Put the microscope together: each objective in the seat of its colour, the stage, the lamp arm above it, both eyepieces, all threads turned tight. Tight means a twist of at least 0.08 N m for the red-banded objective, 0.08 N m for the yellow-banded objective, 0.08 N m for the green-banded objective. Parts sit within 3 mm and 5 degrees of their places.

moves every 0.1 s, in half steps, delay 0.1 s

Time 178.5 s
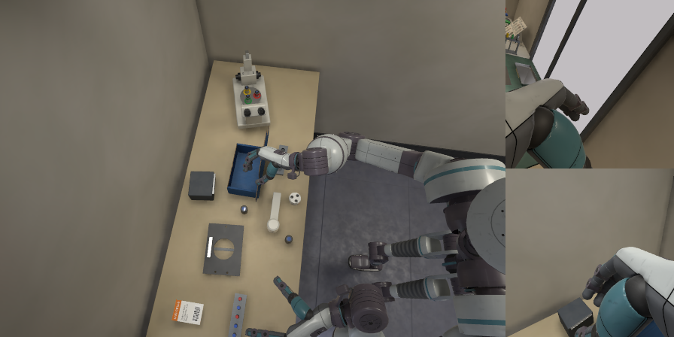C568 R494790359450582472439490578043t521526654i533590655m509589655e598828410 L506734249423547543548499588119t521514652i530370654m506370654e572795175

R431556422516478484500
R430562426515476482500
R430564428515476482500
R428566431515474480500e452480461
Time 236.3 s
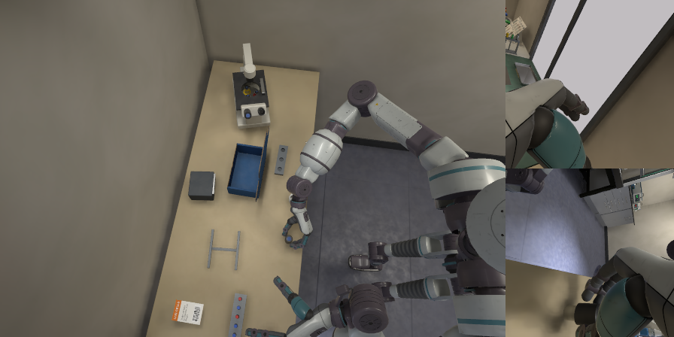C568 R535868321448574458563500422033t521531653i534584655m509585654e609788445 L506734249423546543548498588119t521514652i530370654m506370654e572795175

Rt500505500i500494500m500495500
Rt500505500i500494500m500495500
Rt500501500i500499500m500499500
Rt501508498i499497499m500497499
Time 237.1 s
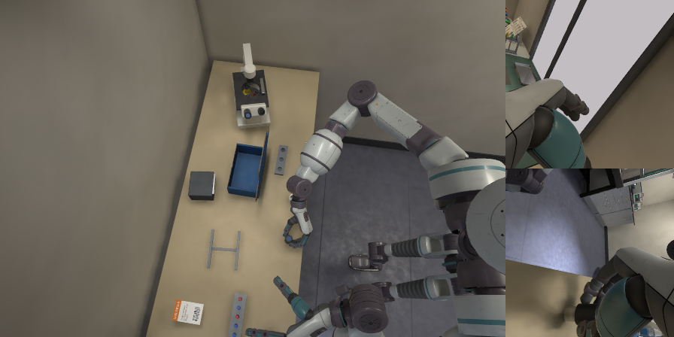C568 R535868321448574458563500422025t522535653i534579654m509582654e609788445 L506734249423547543548498588119t521514652i530370654m506370654e572795175

R500482500
R501464504502500501500
R503448522509498503500
R508438545516496503500e515444524
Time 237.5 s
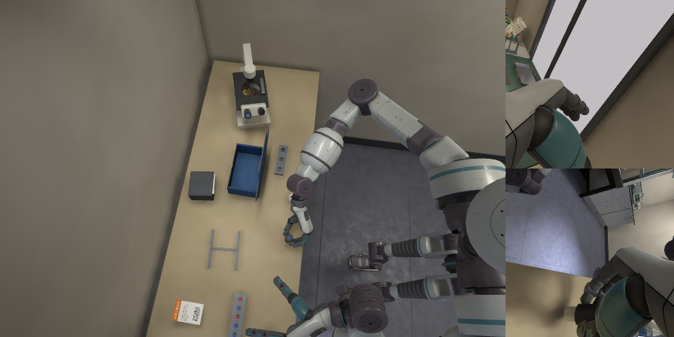C568 R536862322448575460563502423025t522535653i534579654m509581655e610784446 L506734249423546543548498588119t521514652i530370654m506370654e572795175

R510428565523494506500e524432529
R510426577527494507500e532434530
R510426582530494506500e537440529
R512428584530494504500e536446525
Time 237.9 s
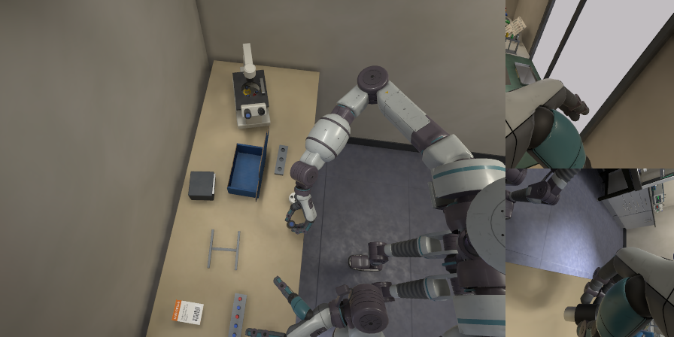C568 R538847338446579471566519427025t522535653i534579654m509581655e617771453 L506734249423546543548498588119t521514652i530370654m506370654e572795175

R509428585530492504500e537450523
R506428587532492505500
R506430587532492505500
R506430587530494504500
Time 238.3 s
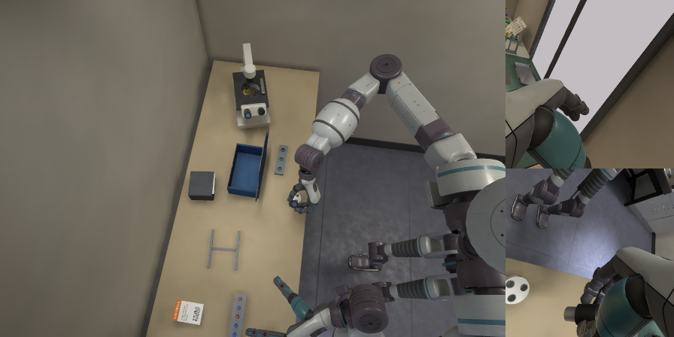C568 R539831358444581487569538438025t522535653i534579654m509581655e624762457 L506734249423546543548498588119t521514652i530370654m506370654e572795175

R506434589531492502500
R505434590532492500500
R503434590532492500500
R501436591532492500500e521472507
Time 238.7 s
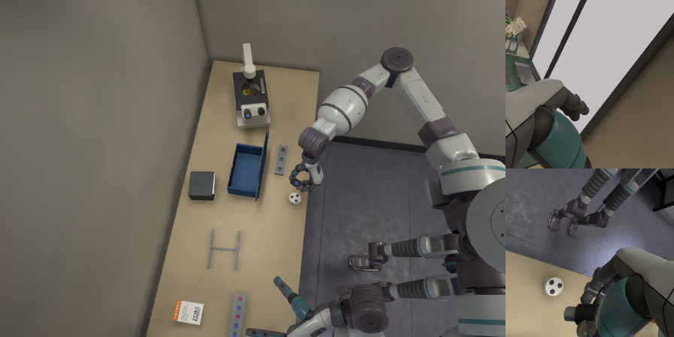C568 R541819375443582499571549449025t522535653i534579654m509581655e631757460 L506734249423546543548498588119t521514652i530370654m506370654e572795175

R498438592530492500500
R495440595530494498500
R489446595528494497500
R481450599527492496500
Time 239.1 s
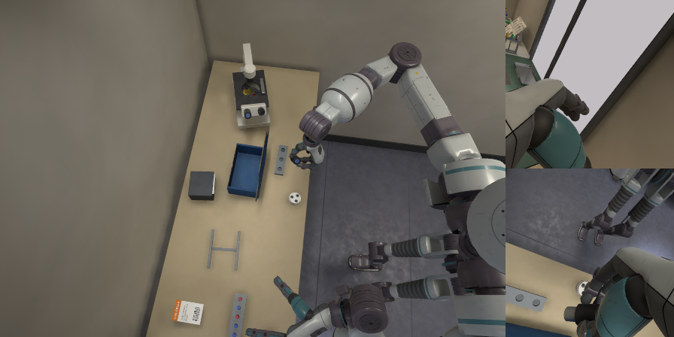C568 R540806394443582512574557464025t522535653i534579654m509581655e635753461 L506734249423546543548498588119t521514652i530370654m506370654e572795175

R472458600523492493500
R465468602520494492500
R451484600516496491500e480492495
R438496597510498489500e469494492
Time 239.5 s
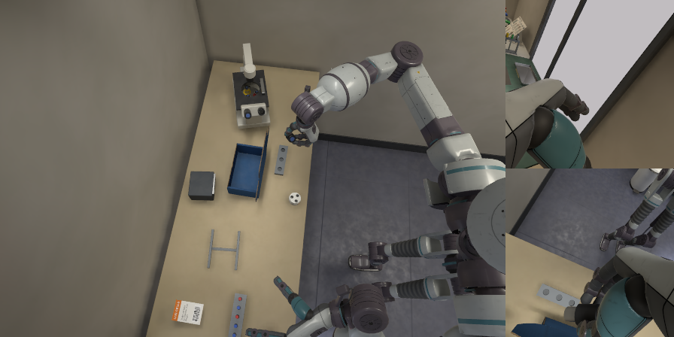C568 R534800416447583519579556475025t522535653i534579654m509581655e634752460 L506734249422546543548499588119t521514652i530370654m506370654e572795175

R427510589506498489500e454498486
R422520581502500488500e443500481
R421532572498500487500e438504477
R423532565495502490500e439502475
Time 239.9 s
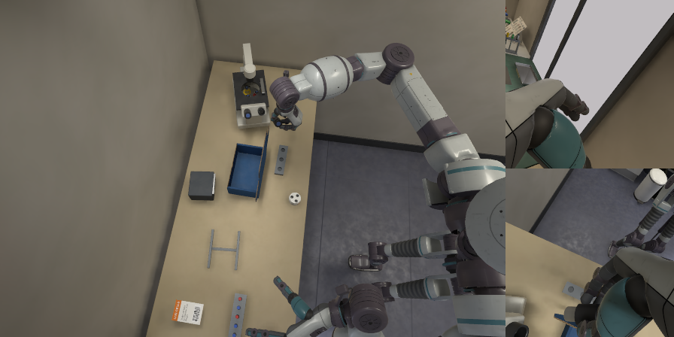C568 R519803433455587519584549476025t522535653i533579654m509581655e623751457 L506733249422546543548499588119t521514652i530370654m506370654e572794175

R437538555495504490500
R449532544494504492500
R464526532494502492500
R480522523496502494500
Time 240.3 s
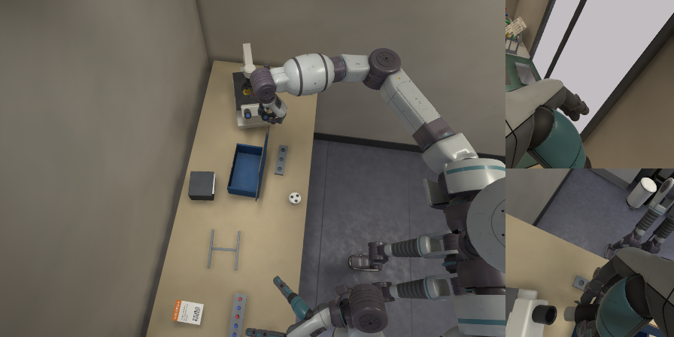C568 R509810442462591515587541472025t522535653i533579654m509581655e612753452 L506734249423547543548499588119t521514652i530370654m506370654e572795175

R492512512
R497502503500500500500
hold
Rt500517495i499491498m499490496
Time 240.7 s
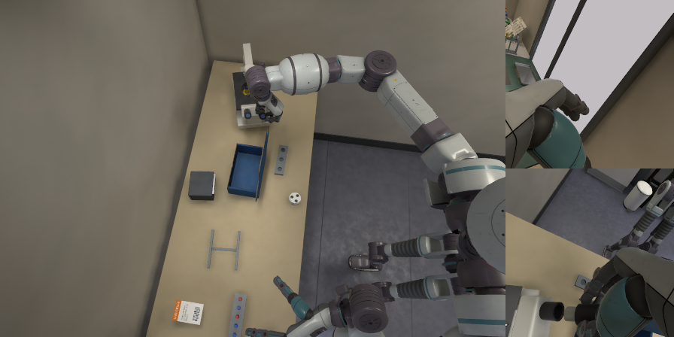C568 R508811444463592514587540471025t522535653i533579654m509581655e611753451 L506734249423546543548499588119t521514652i530370654m506370654e572795175

R500502500
R499504502t500515496i499493498m500491496
R500506506t500514497m500491497
R502506507i499494498m500492497
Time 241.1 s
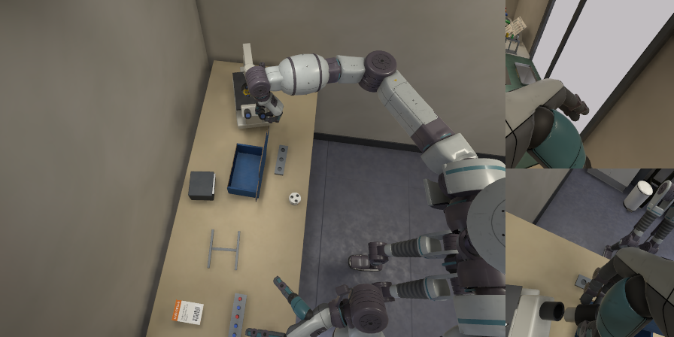C568 R508812444463592515587540471025t521534653i534578654m509581654e611754451 L506734249423547543548498588119t521514652i530370654m506370654e572795175

R502508507502500501500t500514497
R502508507t501514497i499495499
R502508507t501513497
R499508508m499493498
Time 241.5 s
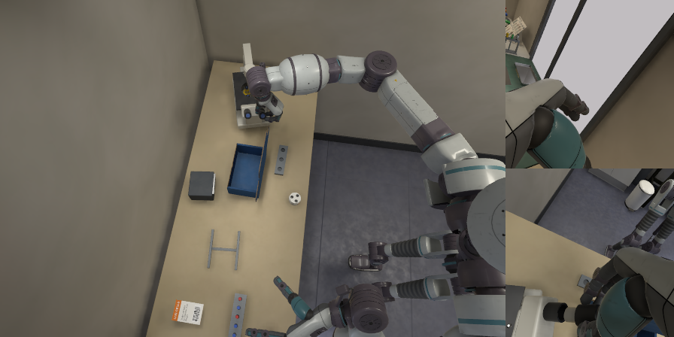C568 R508814446463591515587540471025t521534653i534578655m509581654e611754452 L506734249423546543548498588119t521514652i530370654m506370654e572795175

R499508508
R499508508
R500508506
R500508506
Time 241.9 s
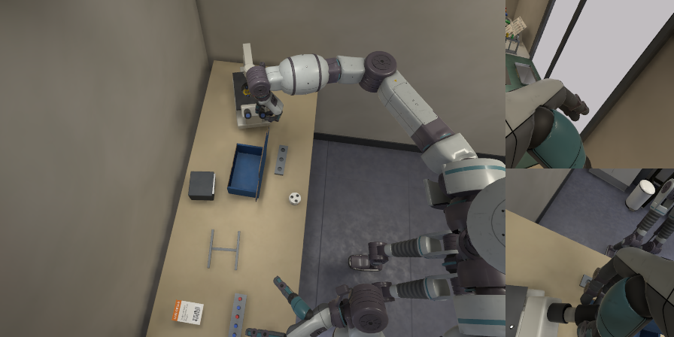C568 R508816447463592515587540471025t521534653i534578655m508581655e611755452 L506734249423547543548498588119t521514652i530370654m506370654e572795175

R499508508
R499510510
R497508509
R497506508
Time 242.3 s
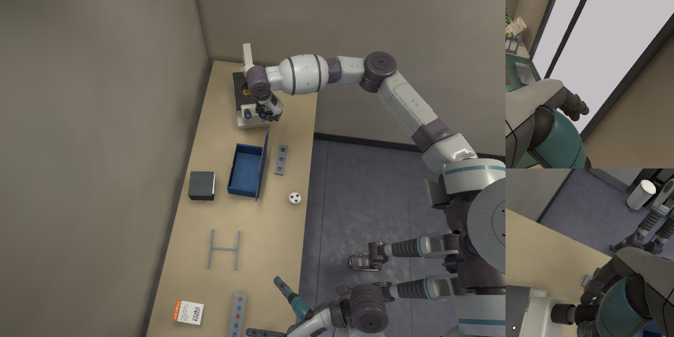C568 R508817449463592515587540471025t521534653i534578655m508581655e612755452 L506734249423547543548498588119t521514652i530370654m506370654e572795175

R497506508
R497508508
R499508508
R500508506
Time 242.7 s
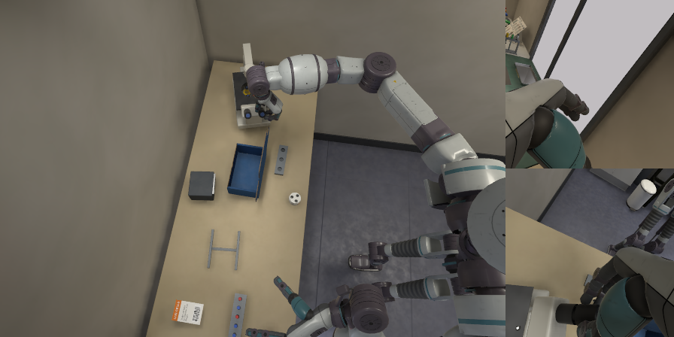C568 R508819451463592515587540471025t521534653i534579655m508581655e611756451 L506734249423546543548498588119t521514652i530370654m506370654e572795175

R498506506
R499504504
R499504504
hold
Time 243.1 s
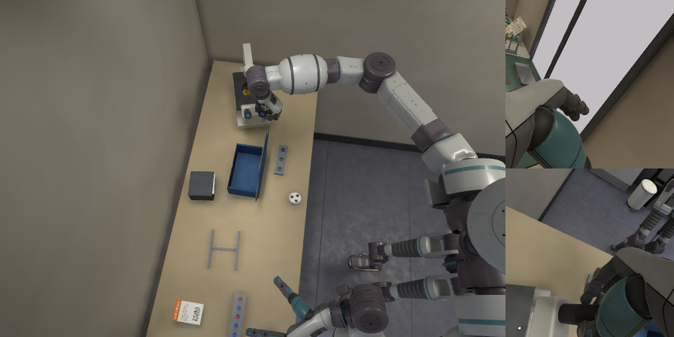C568 R507819451463592515587540471025t521534653i534579655m508581655e611756451 L506734249423546543548498588119t521514652i530370654m506370654e572795175

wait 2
R499502502t500506499i500497499m500496499
Rt501500500i500499500m500499500
R501500503t500499500i500501500m500501500
R502498501
Rt500499500i500502500m500501500
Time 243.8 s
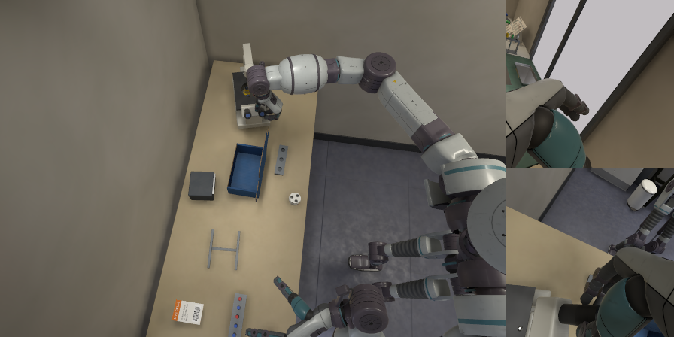C568 R508819452463591515587540471028t521532654i534580655m508582655e612756452 L506734249423546543548498588119t521514652i530370654m506370654e572795175

R501496498m500501500
R505484497t500495500i500505500m500505500
R512470496t500493500i500509500m500509500
R514452496i500509500e513480506
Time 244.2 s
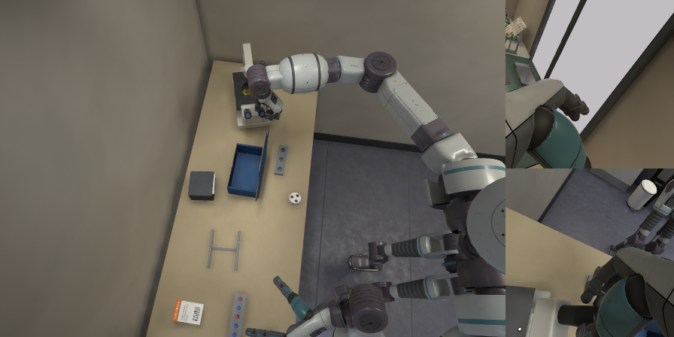C568 R509816451463591516587540471038t521528654i534585655m508587655e613755452 L506734249423546543548498588119t521514652i530370654m506370654e572795175

R514438496m501504500
R511420498
R510414497
R508420496
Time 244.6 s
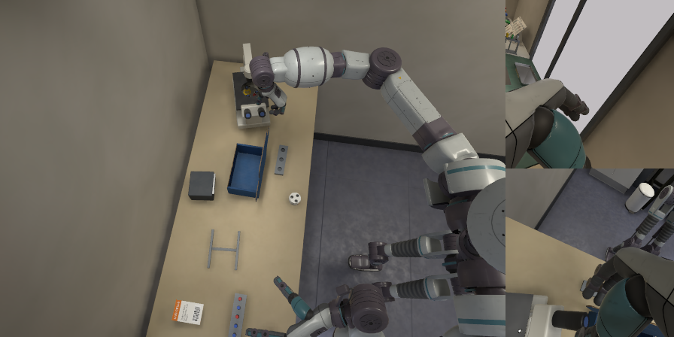C568 R511801450462591515587541471046t521525654i534591655m509591655e614751453 L506734249423546543548498588119t521514652i530370654m506370654e572795175

R507434498
R504452499
R503464499e503484499
R503482499
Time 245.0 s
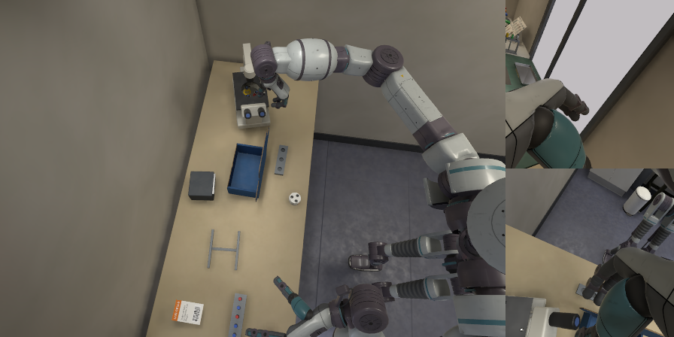C568 R512789450462591515587540471046t521525654i534591655m509591655e614748453 L506734249423546543548498588119t521514652i530370654m506370654e572795175

hold
hold
hold
hold
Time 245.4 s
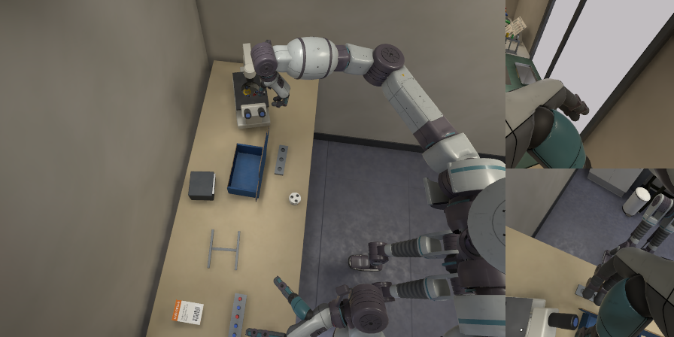C568 R513789450463591515587540471046t521525654i534591655m509591655e614747453 L506734249423546543548498588119t521514652i530370654m506370654e572795175

hold
hold
hold
hold
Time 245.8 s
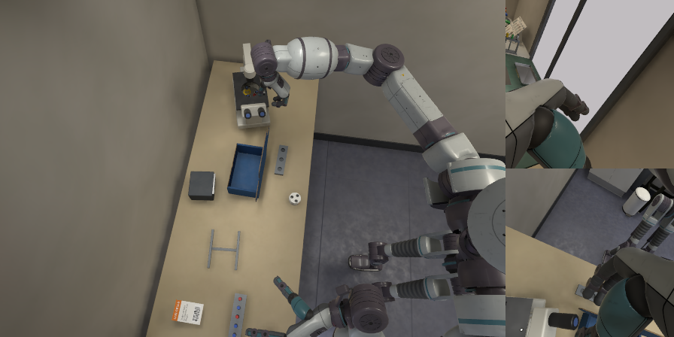C568 R513789450463591515587540471046t521525654i534591655m509591655e614747453 L506734249423546543548498588119t521514652i530370654m506370654e572795175

hold
hold
hold
hold
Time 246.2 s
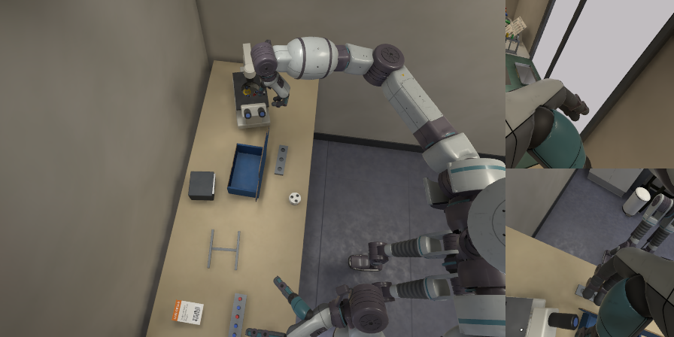C568 R513789450463592515587540471046t521525654i534591655m509591655e614747453 L506734249423546543548498588119t521514652i530370654m506370654e572795175

done
